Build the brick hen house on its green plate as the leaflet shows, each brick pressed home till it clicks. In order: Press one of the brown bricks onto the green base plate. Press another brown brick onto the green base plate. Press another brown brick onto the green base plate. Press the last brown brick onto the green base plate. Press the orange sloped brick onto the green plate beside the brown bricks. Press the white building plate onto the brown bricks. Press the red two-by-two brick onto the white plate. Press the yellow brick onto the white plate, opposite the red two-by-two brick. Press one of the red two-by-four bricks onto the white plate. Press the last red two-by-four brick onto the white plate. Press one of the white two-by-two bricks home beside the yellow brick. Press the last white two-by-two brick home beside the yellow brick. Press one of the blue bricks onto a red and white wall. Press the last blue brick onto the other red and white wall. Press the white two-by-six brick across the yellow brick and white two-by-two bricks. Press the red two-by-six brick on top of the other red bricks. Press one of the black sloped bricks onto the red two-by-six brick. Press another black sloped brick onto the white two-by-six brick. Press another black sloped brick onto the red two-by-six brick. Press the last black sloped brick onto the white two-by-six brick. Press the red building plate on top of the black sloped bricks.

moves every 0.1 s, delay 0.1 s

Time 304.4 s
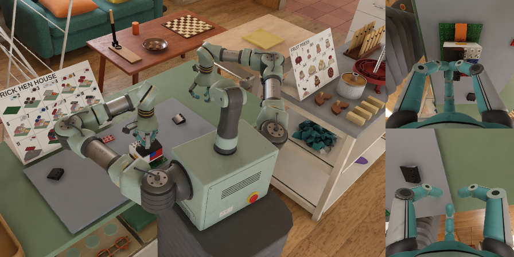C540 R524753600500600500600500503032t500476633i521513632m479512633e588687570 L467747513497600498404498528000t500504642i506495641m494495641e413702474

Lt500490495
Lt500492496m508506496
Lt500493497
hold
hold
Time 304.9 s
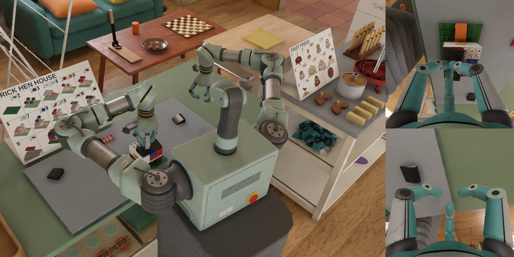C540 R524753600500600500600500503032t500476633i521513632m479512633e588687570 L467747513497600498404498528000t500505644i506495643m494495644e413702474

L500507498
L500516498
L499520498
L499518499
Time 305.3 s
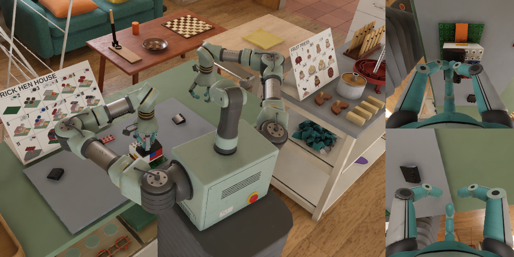C540 R524753600500600500600500503032t500476633i521513632m479512633e588687570 L467752513497600498404498528000t500505644i506495644m494495644e413705473

L499513499t500491495
L500516499t500486493
L500516499t500487493
L499515500
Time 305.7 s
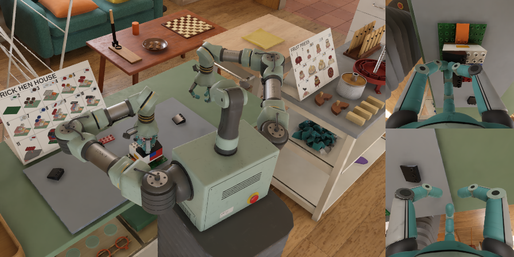C540 R524752600500600500600500503032t500476633i521513632m479512633e588687570 L467753513497600499404497528000t500501642i507493644m495492643e413706473

hold
L499513500m508510495
L499509499m509515493
L500505499
L500500498
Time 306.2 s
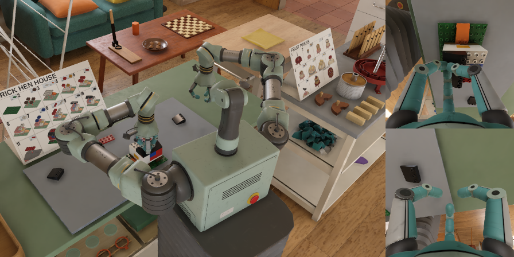C540 R524753600500600500600500503032t500476633i521513632m479512633e588687570 L467754513497600499404498528000t500500641i507492644m495491643e413706473

L500496498m509515493
L499492499
L499487499
L499485499
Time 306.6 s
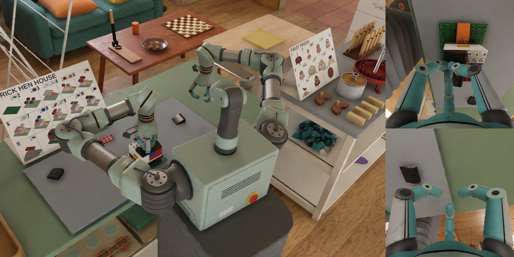C540 R524753600500600499600500503032t500476633i521513632m479512633e588687570 L467752513497600498404498528000t500503644i507493644m494494644e413705473

L500486499
R500498498 L500491499
hold
hold
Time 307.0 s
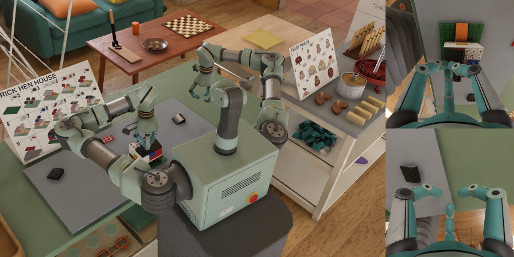C540 R524753600500600500600500503032t500476633i521513632m479512633e588687570 L467748513497600499404498528000t500503644i507493644m494494644e413702473

hold
L500499498
R499498498 L499498498t500498493i501502493m500505492
R496496495 L495495497500498500500t500521489i515494490m485493489
R490494492 L488491496501496500500t500518490
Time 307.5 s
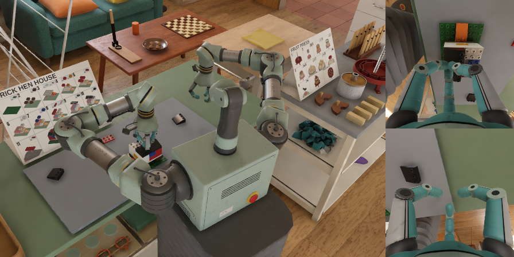C540 R524753600500600500600500503032t500476633i521513632m479512633e588687570 L467748513497600498404498528000t500504641i508494641m493494641e413702473

R480495485 L475489494501493499500t500518494i512494494e487499481
R471500480 L463489492501491499500t500507497
R463508473 L450491490500489499500t500501497
R460517471 L441494489500488500500t500501500m499500500
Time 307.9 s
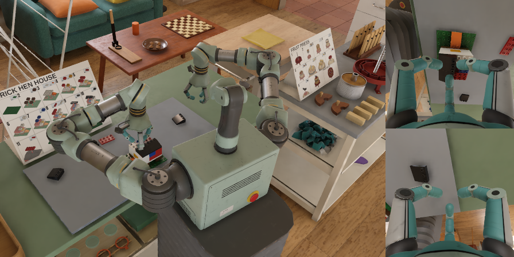C540 R515752594500600500600500503032t500476633i521513632m479512633e582686571 L456745511498600499402499518032t500523632i521488633m479487633e407701464

R463524473 L436495488500488500500
R470527478 L435496488500488500500
R481526485 L436498487501488500500
R490522491 L436500488501488500500
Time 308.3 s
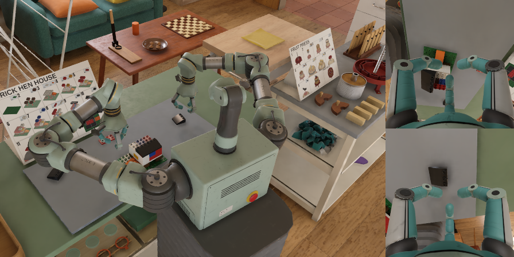C540 R505760587500600500600500503032t500476633i521513632m479512633e574690572 L436744508499600499400499505033t500524633i521488633m479487633e401699452

R496515496 L436502488501487500500
R499509498 L436503488500487500500
L436506488500487500500
L437507488500488500500
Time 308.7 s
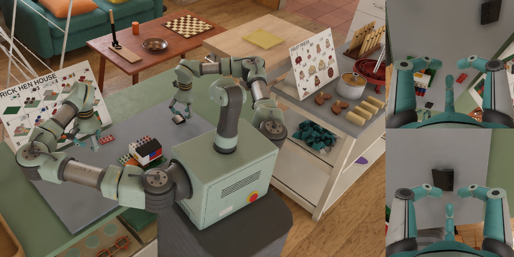C540 R503766585500600500600500503032t500476633i521513632m479512633e571694572 L413745504500600499401500490033t500524633i521487633m479487633e397699438

L443509489501489501500
L450511490501490501500
L463512493501491501500
L474513495500493500500
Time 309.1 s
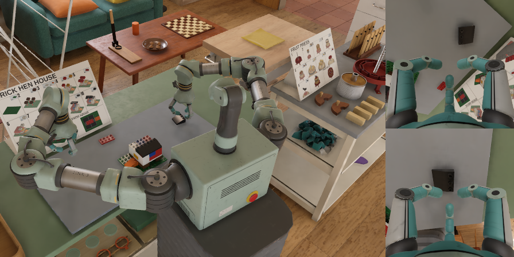C540 R503766585500600500600500503032t500476633i521513632m479512633e571694572 L392749500501600500403501475033t500524633i521487633m479487633e396700430

L486510497500495500500
L494507498
hold
hold
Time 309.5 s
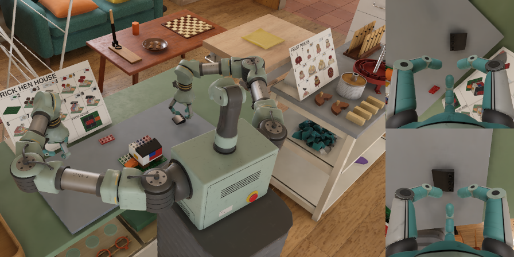C540 R503766585500600500600500503032t500476633i521513632m479512633e571694572 L388753499501600500404501471033t500524633i521487633m479487633e396702429

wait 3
R501499500 L502498500
L503498501
R502499500
hold
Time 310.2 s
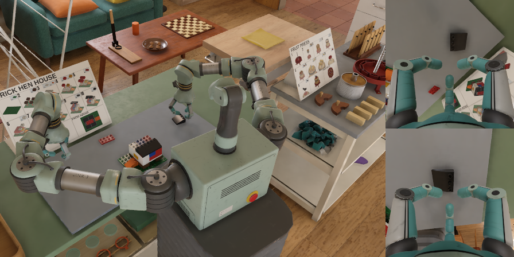C540 R503766585500600500600500503032t500476633i521513632m479512633e571694572 L388753499501600500404501471033t500524633i521487633m479487633e396702429

hold
hold
R501506500t500505500i497498500m504498500
R502512500i496497500
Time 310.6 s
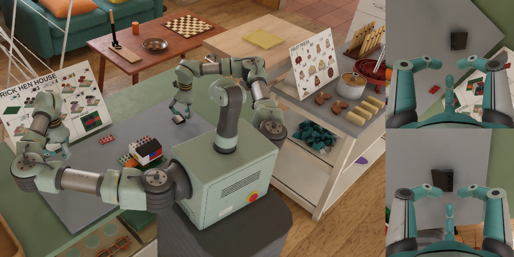C540 R503766585500600500600500503032t500476633i521513632m479512633e571694572 L388753499501600500404501471033t500524633i521487633m479487633e396702430

R502515500t500505500m504498500
R502512499t500504500i496497500m504497500
R502508499t500499499i499500499m501499499
R501505499t500502498i495497497m505497497
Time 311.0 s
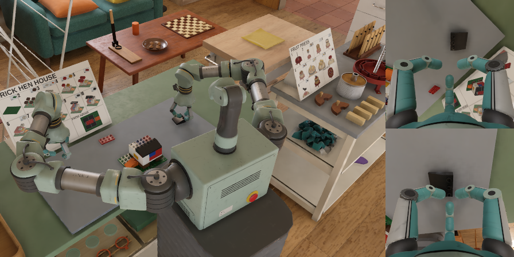C540 R503771586500600500600500503021t500482633i517509632m484509633e571697572 L388753500501600500404501471033t500524633i521487633m479487633e396702430

Rt500500499i498499499m502499499
Rt500504498i494497497m506497497
Rt500507497i491495495m509495495
Rt500500501i500500501m500500501
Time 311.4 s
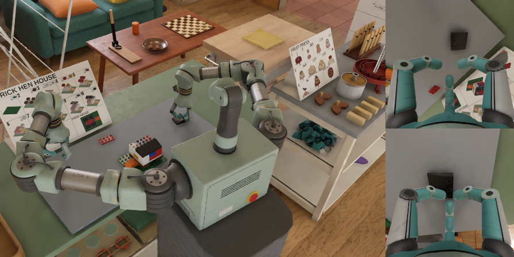C540 R503772586500600500600500503010t500486630i511506629m490506629e571698572 L388753499501600500404501471033t500524633i521487633m479487633e396702430

Rt500502500i497498500m503499500
Rt500500503i501501504m499501504
Rt500503502i499499503m501499503
R501498499t500503502i498499503m502499503
Rt500505501i497498501m503498501
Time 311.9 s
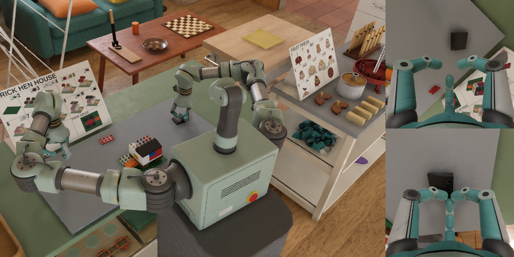C540 R503772586500600500600500503006t500488633i509505633m491505633e571698572 L388753499501600500404501471033t500524633i521487633m479487633e396702430

Rt500505500i496498500m505497500
R501499499t500502499i497498498m503498498
Rt500503496i495497495m505497495
hold
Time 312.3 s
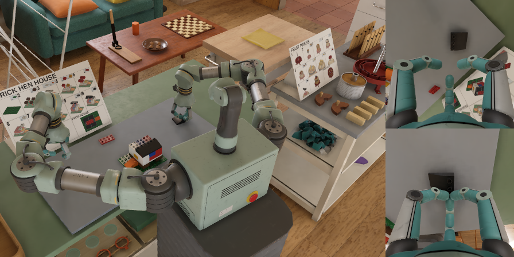C540 R503772585500600500600500503003t500490634i509505634m492505634e571697572 L388753499501600500404501471033t500524633i521487633m479487633e396702430

Ri494497495
Rt500504497m506497495
Rt500505497i493496495m507496495
R501497499t500506496i492496494m508496494
R501495499
R501488499i491495493m509495493
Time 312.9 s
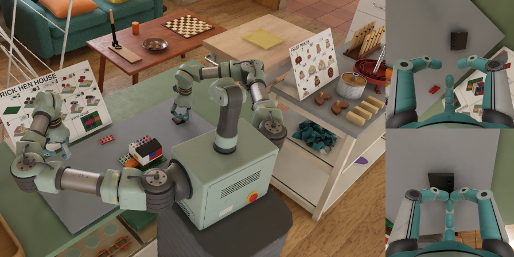C540 R503772585500600500600500503004t500489633i509505633m492504633e571697572 L388753500501600500404501471033t500524633i521487633m479487633e396702430

R500481498501501500500t500507495i490494492
R498470495501505500500t500508495i489494492m510494492
R494461488500511500500
R487455477500518500500t500509494i488493491m512494491
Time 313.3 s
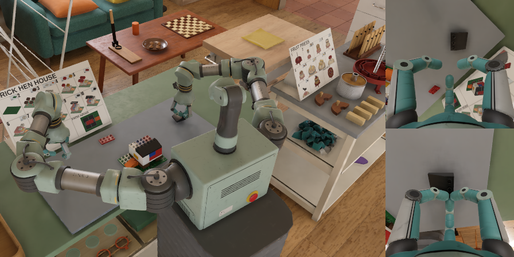C540 R503767585500600500600500502004t500489633i509505633m492504633e571694572 L388753500501600500404501471033t500524633i521487633m479487633e396702430

R479455465500524500500t500509493i487493489m512493490
R472460454500529500500
R469467449500532500500
R467475445500534500500
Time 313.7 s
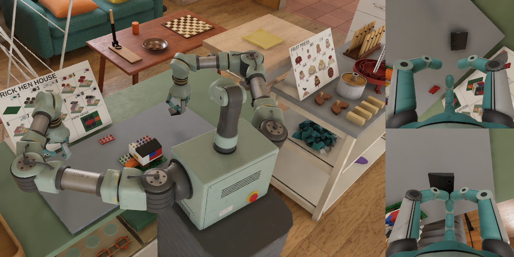C540 R496752575500600501597500476004t500490633i509505633m492504633e567686571 L388752499501600500404501471033t500524633i521487633m479487633e396702430

R466481444500535500500
R465486442499535500500
R465490442499535501500
R465494441499535501500
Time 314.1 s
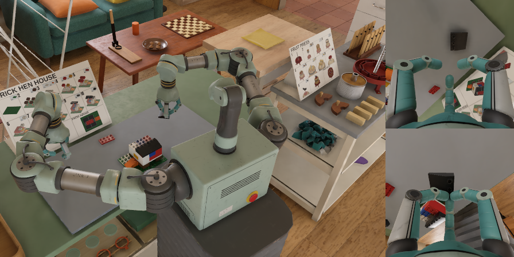C540 R484745556500600501579500439004t500490633i509505633m492504633e553683568 L388753499501600500404501471033t500524633i521487633m479487633e396702430

R465498443500535501500
R468502447500534500500
R473505455500531500500
R480507466500525500500
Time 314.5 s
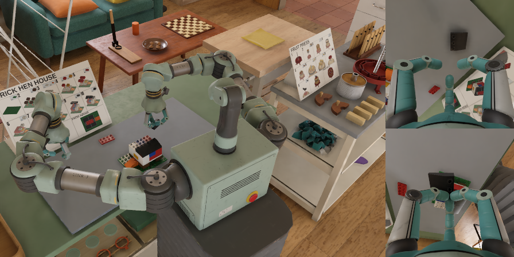C540 R472744536500600501548500412004t500490633i509505633m492504633e537685562 L388753499501600500404501471033t500524633i521487633m479487633e396702430

R487508477500518501500
R494507487499511501500
R498505494499506501500
hold
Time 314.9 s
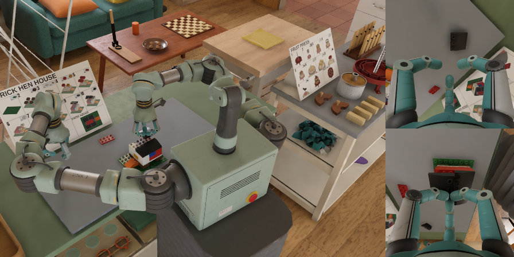C540 R465747526500600500523500403004t500490633i509505633m492504633e528689558 L388753499501600500404501471033t500524633i521487633m479487633e396702430

R501500499500501500500
hold
R502499500
R502499500
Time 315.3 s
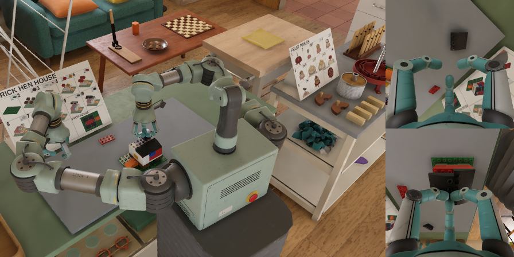C540 R465747526500600500522500402004t500490633i509505633m492504633e528689558 L388753499501600500404501471033t500524633i521487633m479487633e396702430

hold
hold
R501500500501500500500
R501502500501499499500m513494490
R501505500
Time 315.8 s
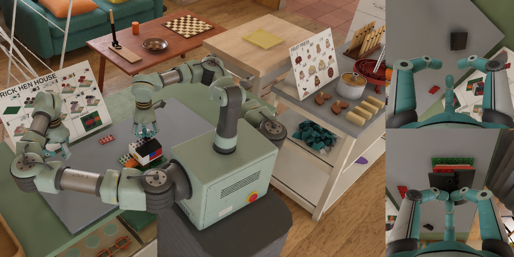C540 R465748526500600501522501402004t500490633i509505633m492504633e527689558 L388753499501600500404501471033t500524633i521487633m479487633e396702430

R501508500
R502510500
R502509500
R502507500
